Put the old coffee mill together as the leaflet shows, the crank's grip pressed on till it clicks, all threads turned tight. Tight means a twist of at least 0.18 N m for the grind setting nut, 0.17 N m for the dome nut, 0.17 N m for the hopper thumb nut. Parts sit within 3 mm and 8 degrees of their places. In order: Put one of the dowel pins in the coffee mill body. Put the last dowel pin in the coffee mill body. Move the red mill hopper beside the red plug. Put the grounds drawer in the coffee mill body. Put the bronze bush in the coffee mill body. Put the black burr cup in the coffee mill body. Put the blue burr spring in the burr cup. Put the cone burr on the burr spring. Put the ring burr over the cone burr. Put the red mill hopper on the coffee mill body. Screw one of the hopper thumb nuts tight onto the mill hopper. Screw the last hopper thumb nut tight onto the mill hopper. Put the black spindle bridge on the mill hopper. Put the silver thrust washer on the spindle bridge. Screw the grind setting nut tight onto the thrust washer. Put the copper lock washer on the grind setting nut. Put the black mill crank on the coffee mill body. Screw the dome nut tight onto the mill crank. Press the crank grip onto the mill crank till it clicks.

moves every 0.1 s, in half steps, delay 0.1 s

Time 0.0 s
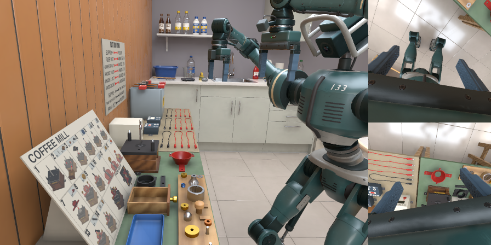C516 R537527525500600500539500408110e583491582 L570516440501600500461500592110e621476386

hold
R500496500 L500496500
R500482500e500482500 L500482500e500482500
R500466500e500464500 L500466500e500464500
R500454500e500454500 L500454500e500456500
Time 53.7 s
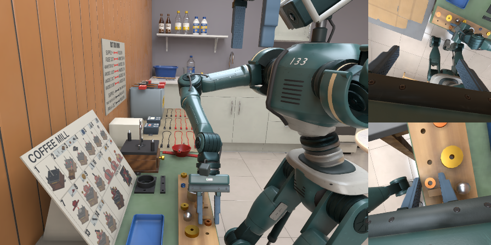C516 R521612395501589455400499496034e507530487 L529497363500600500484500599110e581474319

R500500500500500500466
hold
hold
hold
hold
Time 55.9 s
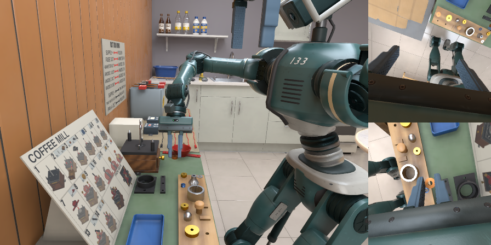C516 R492579444501589455400499497019e517509537 L529496363500600500484500599110e581474319

R448472584
R450470584
R450472584
R450472584
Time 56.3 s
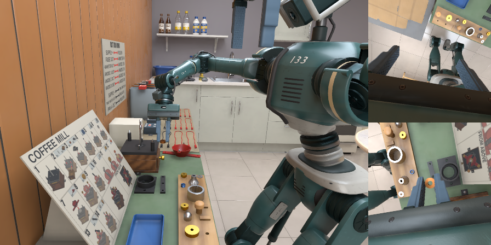C516 R482574460501589455400499497019e525509546 L529497363500600500484500599110e581474319

R450472584
R450470584
R450470584
R450472584e509492507
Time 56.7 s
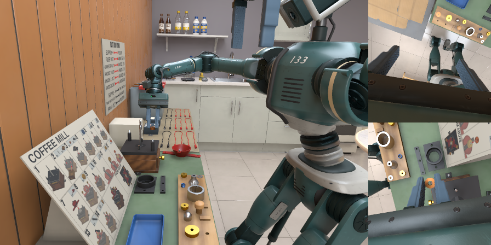C516 R471567478501589455400500497019e529509551 L529497363500600500484500599110e581474319

R451474581e505490502
R456476572
R464482558
R477498538
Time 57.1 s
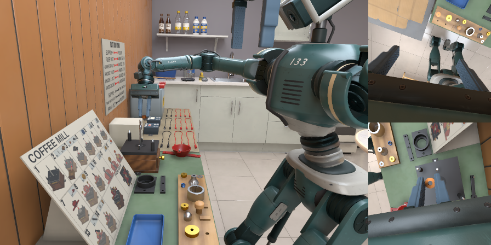C516 R460561496501589455400500497019e529508550 L529496363500600500484500599110e581474319

R487510521
R495508509
hold
hold
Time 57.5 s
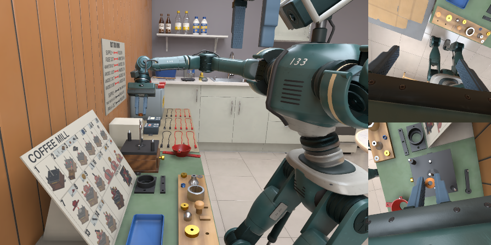C516 R458563499501590456400500497019e528509550 L529497363500600500484500599110e581474319

R500506485
R500512474
R500514478
R500516489
